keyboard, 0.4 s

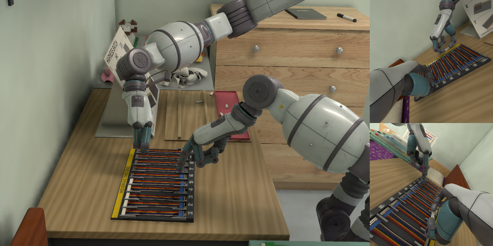R -101 644 1183, 3 100 -6, 7 -7 -100, 10, tips 24 36 133, 27 78 135, 9 55 82. L 81 620 1038, 2 100 -1, 100 -2 2, 0, tips 44 -96 117, 40 -136 150, 7 -50 81. Base. Camera 697, 1 42 91, 100 -3 0

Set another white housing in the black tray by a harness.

R> a40 f16 s51 e9 x10
